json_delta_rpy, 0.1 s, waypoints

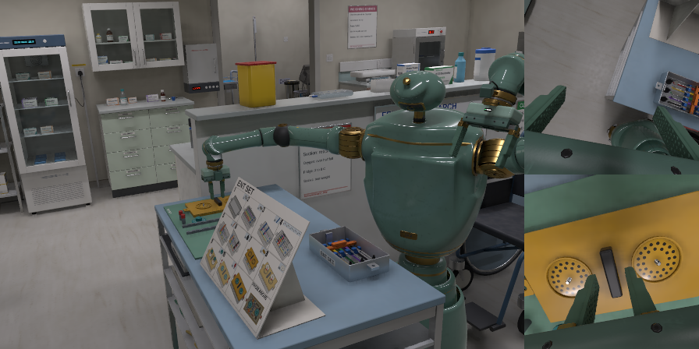R 301 -757 56, 0 0 -100, -87 49 0, 34. L 477 262 389, 41 -17 -89, -38 -93 1, 110. Base. Camera 1574 504 679, -75 -60 -29, -61 79 -5

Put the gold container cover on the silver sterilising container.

{"right": {"position": {"x": 0.0, "y": -0.1, "z": -17.9}, "rotation": {"roll": -0.1, "pitch": 0.0, "yaw": 0.0}}, "left": {"position": {"x": 0.1, "y": 0.1, "z": -0.1}}, "base": {"forward": 0.1, "left": -0.4, "turn_left": 0.0}}
